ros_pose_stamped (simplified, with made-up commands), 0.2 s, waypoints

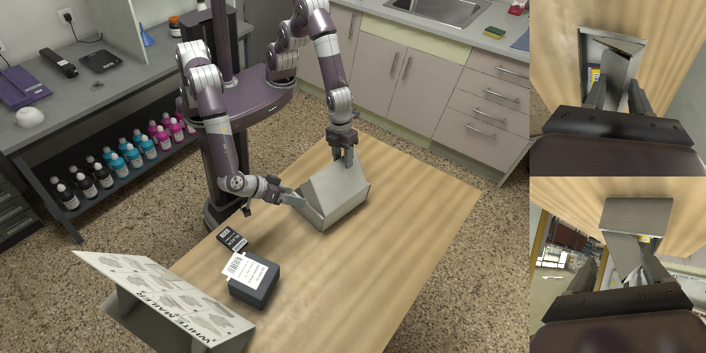R 526 -140 153, 36 76 -54, -91 16 -39, 76. L 521 77 172, 27 0 -96, 96 2 27, 40. Base. Camera 1009 -612 993, -54 40 -74, 61 79 -1
right_pose: {position: {x: 0.5258, y: -0.1401, z: 0.1532}, orientation: {x: -0.632, y: 0.610, z: 0.151, w: 0.453}}
right_gripper: {position: 0.0763}
left_pose: {position: {x: 0.5214, y: 0.0770, z: 0.1716}, orientation: {x: 0.692, y: 0.709, z: 0.097, w: 0.096}}
left_gripper: {position: 0.0397}
base: {forward: 0.0000, left: 0.0000, turn_left: 0.000}

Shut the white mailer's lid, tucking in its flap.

right_pose: {position: {x: 0.5244, y: -0.1588, z: 0.1563}, orientation: {x: -0.539, y: 0.662, z: 0.216, w: 0.475}}
right_gripper: {position: 0.0728}
left_pose: {position: {x: 0.5115, y: 0.0781, z: 0.1570}, orientation: {x: 0.687, y: 0.704, z: 0.131, w: 0.123}}
left_gripper: {position: 0.0389}
base: {forward: 0.0001, left: 0.0000, turn_left: 0.000}
